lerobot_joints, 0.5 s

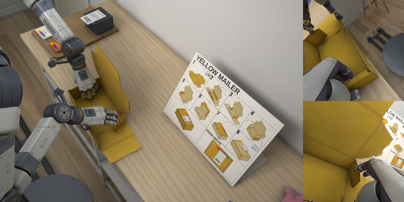R joints -27 13 -31 124 -37 -60 60, 338 -112 926, 19 9 -98, 95 -27 16, 96, tips 15 -10 124, 21 104 125, 5 113 123, -12 107 122, -28 105 102. L joints 69 35 -120 100 73 -33 -24, 370 105 879, -1 24 -97, 8 97 24, 5, tips 16 -37 123, 21 -56 124, 4 -57 123, -12 -56 121, -27 -57 109. Torso joints 900. Base. Camera 72 -798 1907, 38 51 -77, 80 -60 0
{"right_j1.pos": -27.2, "right_j2.pos": 13.1, "right_j3.pos": -31.4, "right_j4.pos": 123.6, "right_j5.pos": -37.1, "right_j6.pos": -59.7, "right_j7.pos": 59.7, "right_grip.pos": 100, "right_thumb_x.pos": 15.3, "right_thumb_y.pos": -9.8, "right_thumb_z.pos": 123.8, "right_index_x.pos": 21.2, "right_index_y.pos": 104.2, "right_index_z.pos": 124.7, "right_middle_x.pos": 5.1, "right_middle_y.pos": 112.9, "right_middle_z.pos": 123.3, "right_ring_x.pos": -12.4, "right_ring_y.pos": 106.6, "right_ring_z.pos": 122.0, "right_little_x.pos": -28.0, "right_little_y.pos": 104.6, "right_little_z.pos": 102.0, "left_j1.pos": 68.6, "left_j2.pos": 35.0, "left_j3.pos": -119.7, "left_j4.pos": 100.1, "left_j5.pos": 73.5, "left_j6.pos": -33.2, "left_j7.pos": -24.4, "left_grip.pos": 5, "left_thumb_x.pos": 16.3, "left_thumb_y.pos": -37.1, "left_thumb_z.pos": 123.1, "left_index_x.pos": 21.0, "left_index_y.pos": -56.4, "left_index_z.pos": 123.5, "left_middle_x.pos": 4.1, "left_middle_y.pos": -57.2, "left_middle_z.pos": 123.0, "left_ring_x.pos": -12.2, "left_ring_y.pos": -56.3, "left_ring_z.pos": 120.6, "left_little_x.pos": -27.3, "left_little_y.pos": -57.4, "left_little_z.pos": 108.9, "t1.pos": 899.9, "forward.pos": 0.0, "left.pos": 0.0, "turn_left.pos": 0.0}

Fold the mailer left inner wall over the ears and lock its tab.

{"right_j1.pos": -26.8, "right_j2.pos": 13.1, "right_j3.pos": -31.3, "right_j4.pos": 123.3, "right_j5.pos": -36.3, "right_j6.pos": -60.1, "right_j7.pos": 59.4, "right_grip.pos": 92, "right_thumb_x.pos": 15.2, "right_thumb_y.pos": -7.1, "right_thumb_z.pos": 124.2, "right_index_x.pos": 21.2, "right_index_y.pos": 105.7, "right_index_z.pos": 124.5, "right_middle_x.pos": 4.2, "right_middle_y.pos": 108.1, "right_middle_z.pos": 124.7, "right_ring_x.pos": -11.9, "right_ring_y.pos": 106.1, "right_ring_z.pos": 121.8, "right_little_x.pos": -27.9, "right_little_y.pos": 104.9, "right_little_z.pos": 102.5, "left_j1.pos": 68.1, "left_j2.pos": 34.3, "left_j3.pos": -119.8, "left_j4.pos": 99.0, "left_j5.pos": 73.2, "left_j6.pos": -33.6, "left_j7.pos": -23.9, "left_grip.pos": 0, "left_thumb_x.pos": 16.5, "left_thumb_y.pos": -39.5, "left_thumb_z.pos": 122.2, "left_index_x.pos": 20.6, "left_index_y.pos": -55.9, "left_index_z.pos": 123.7, "left_middle_x.pos": 4.2, "left_middle_y.pos": -58.6, "left_middle_z.pos": 123.6, "left_ring_x.pos": -12.4, "left_ring_y.pos": -55.9, "left_ring_z.pos": 121.2, "left_little_x.pos": -27.0, "left_little_y.pos": -57.8, "left_little_z.pos": 108.9, "t1.pos": 899.2, "forward.pos": 0.0, "left.pos": 0.1, "turn_left.pos": 0.0}
